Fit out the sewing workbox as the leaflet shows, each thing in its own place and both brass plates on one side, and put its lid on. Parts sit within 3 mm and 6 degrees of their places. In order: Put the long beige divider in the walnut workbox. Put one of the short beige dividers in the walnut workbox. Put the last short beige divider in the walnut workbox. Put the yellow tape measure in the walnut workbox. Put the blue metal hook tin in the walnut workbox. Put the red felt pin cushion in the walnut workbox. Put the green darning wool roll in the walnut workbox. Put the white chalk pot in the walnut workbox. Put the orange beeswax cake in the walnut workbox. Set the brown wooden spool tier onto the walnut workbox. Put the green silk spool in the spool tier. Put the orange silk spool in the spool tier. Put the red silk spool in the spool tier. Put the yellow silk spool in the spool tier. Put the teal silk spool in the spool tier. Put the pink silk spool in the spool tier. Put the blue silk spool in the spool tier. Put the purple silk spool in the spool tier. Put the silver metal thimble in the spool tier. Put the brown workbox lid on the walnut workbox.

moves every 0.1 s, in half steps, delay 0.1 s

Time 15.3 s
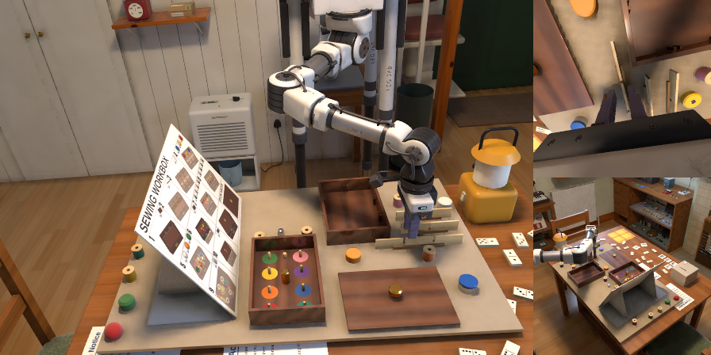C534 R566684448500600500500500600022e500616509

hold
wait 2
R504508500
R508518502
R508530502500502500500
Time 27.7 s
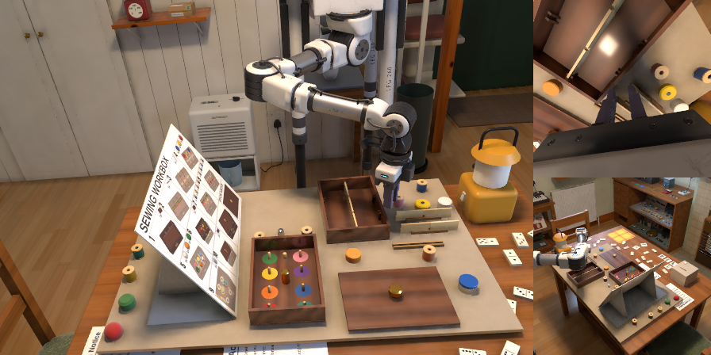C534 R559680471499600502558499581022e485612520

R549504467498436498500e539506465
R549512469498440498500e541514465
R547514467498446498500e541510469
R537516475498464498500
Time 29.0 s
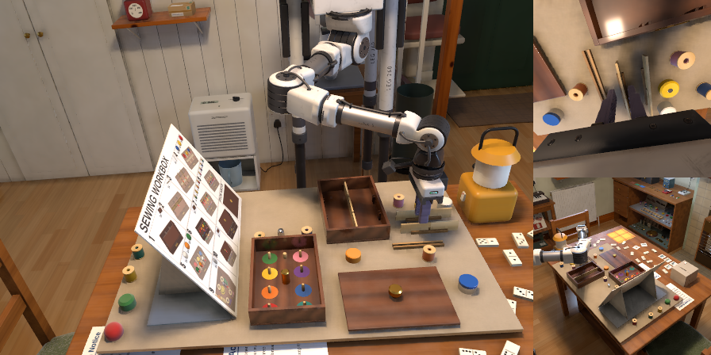C534 R576685461500600500500500600022e500616508

R506536500
R504532500
R502522500500502500500
R500512498
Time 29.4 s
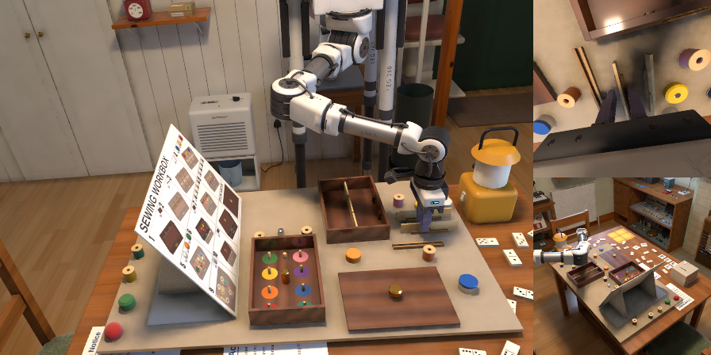C534 R577692461500600500501500600022e501620508

R500504500
hold
R500498500500500500478
hold
R500500500
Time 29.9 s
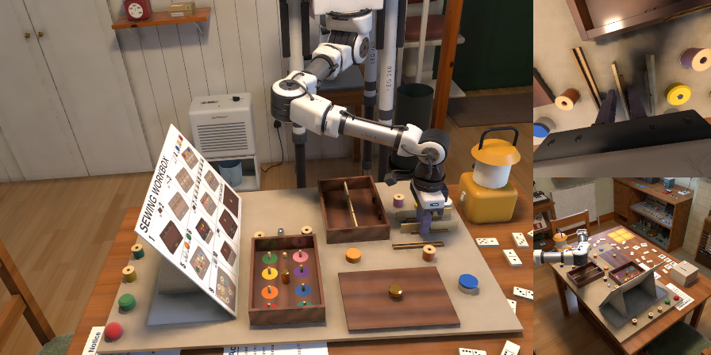C534 R577693461500600500501500600022e501621508

hold
hold
hold
hold
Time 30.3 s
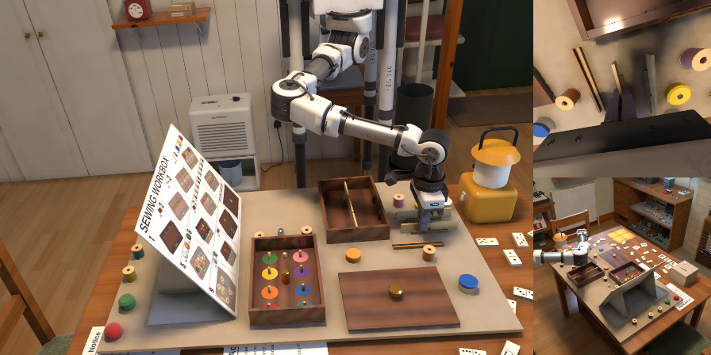C534 R577693461500600500501500600003e501621508

hold
R500484500
R498464500e498476500
R490444506
R482438514
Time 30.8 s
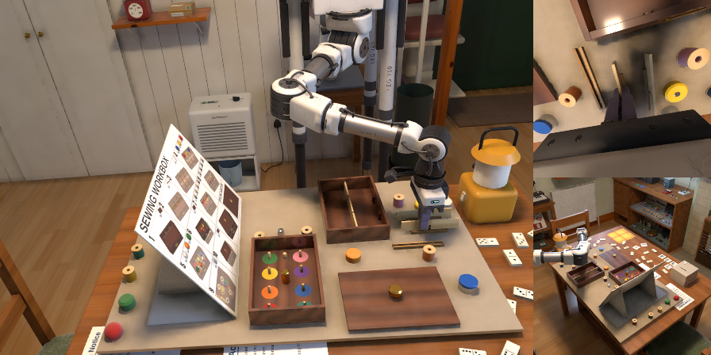C534 R577689461500600500501500600003e501619508

R465444523
R449454533500498500500
R433472544e437476552
R421486554e430482564
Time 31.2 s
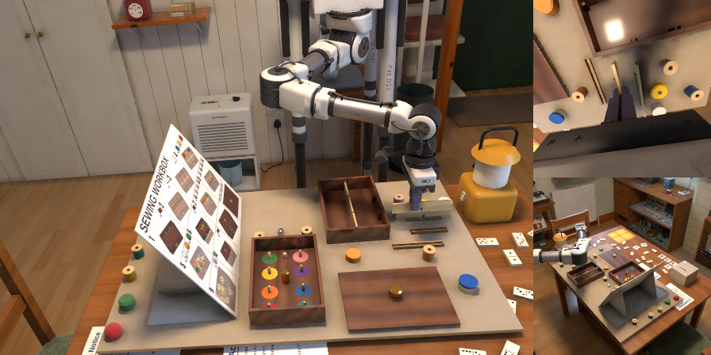C534 R570678465500600500501500600003e493613513

R412494558e426488576
R410498560e430492582
R410500560
R412504560
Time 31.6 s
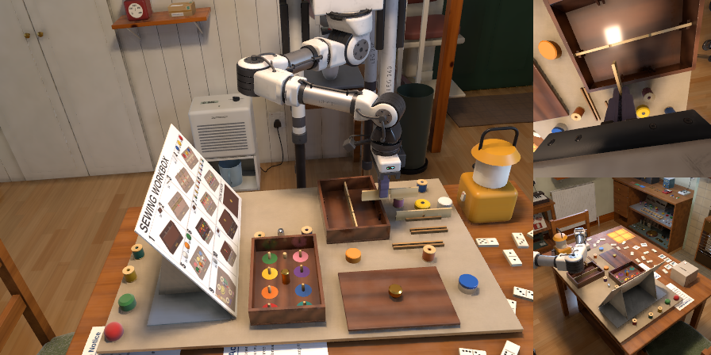C534 R552676477500600499501501600003e478610528

R419508554500498500500
R431512546
R451516533e479498551
R471516519502500502500e485498532
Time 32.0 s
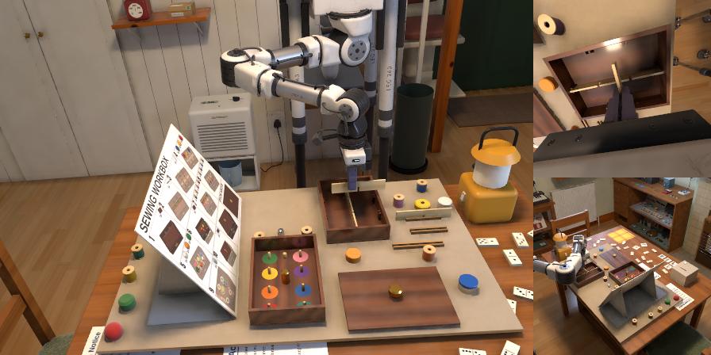C534 R536677488501600499500501600003e467611547

R486510508
hold
hold
hold
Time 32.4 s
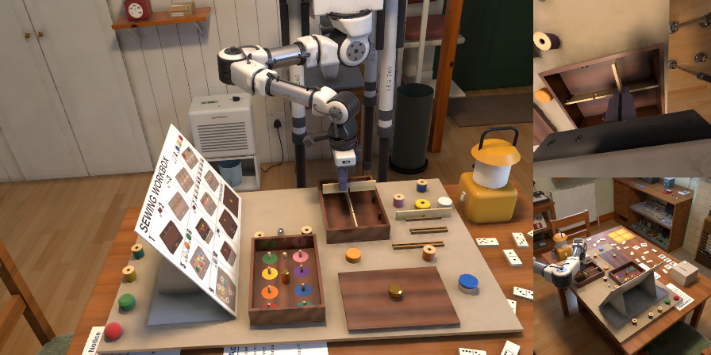C534 R532679491500600500500500600003e465611551

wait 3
R500506504
R500512508
R500514506
R500512502
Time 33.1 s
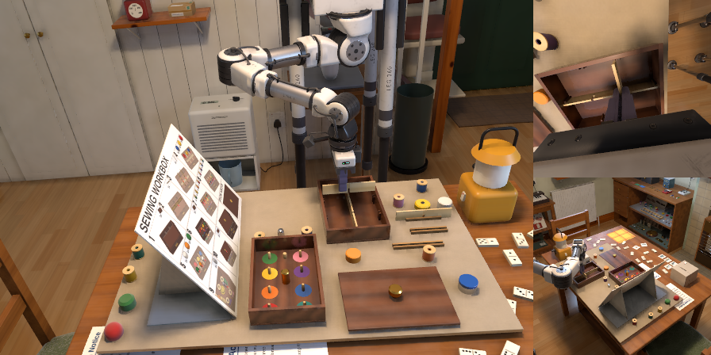C534 R532681492500600500500500600003e465611551

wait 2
R500500500
hold
R500502500
R500508500
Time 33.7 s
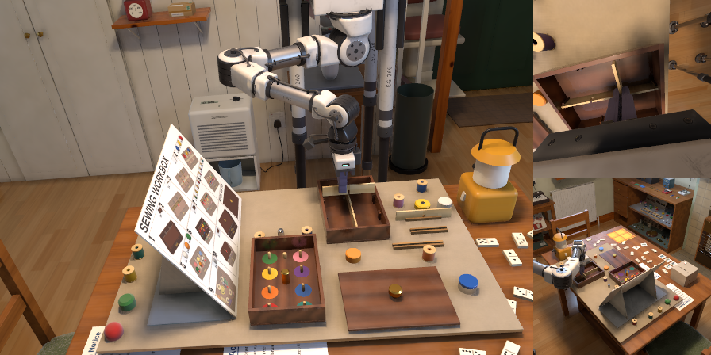C534 R532682492500600500500500600003e465612551

R500514500
R500518500
R500516500
R500510500
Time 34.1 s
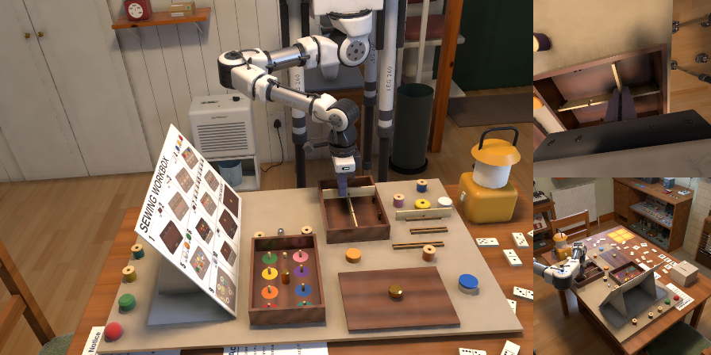C534 R532685492500600500500500600003e465614551

hold
hold
hold
R500508500
R500516500
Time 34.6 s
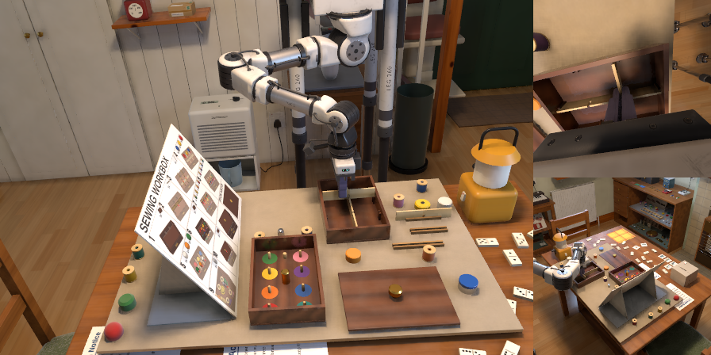C534 R532686492500600500500500600003e465615551

R500514500
hold
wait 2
R500506500
R500512500
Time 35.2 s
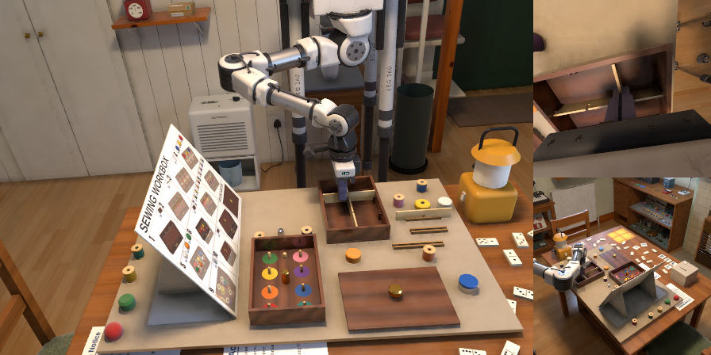C534 R532688492500600500500500600003e465616551

R500514500
R502514500
hold
R500504500
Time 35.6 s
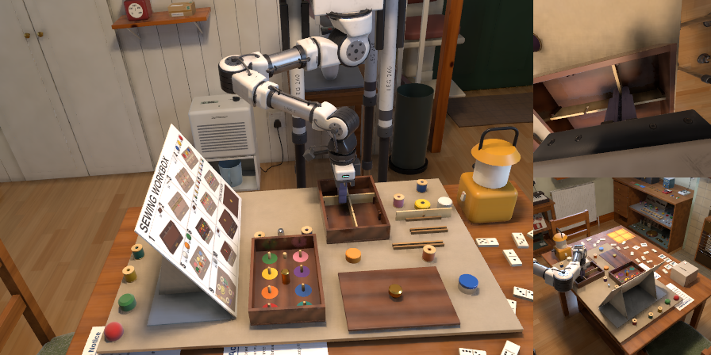C534 R532691492500600500500500600003e465617551

hold
hold
R500500500500500500514
R500500500500500500511
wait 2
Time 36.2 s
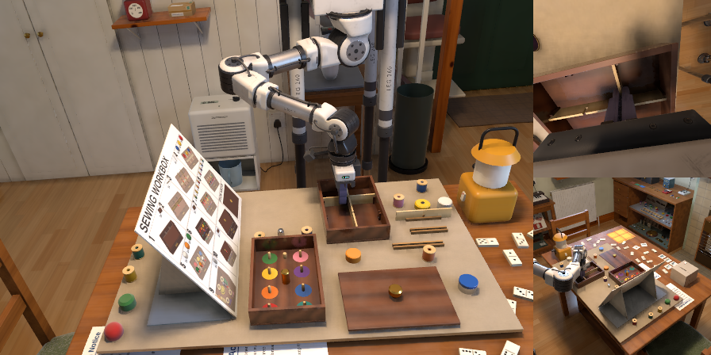C534 R532691492500600500500500600004e465618551

hold
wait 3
R500482500e498484502
R500464500e498474502
R504452498
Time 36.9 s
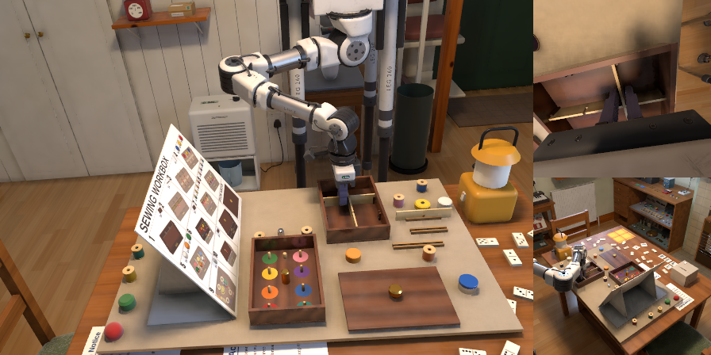C534 R532690492500600500500500600014e465617551

R514454494500500500508
R543464481
R573480470
R593492460e551498405
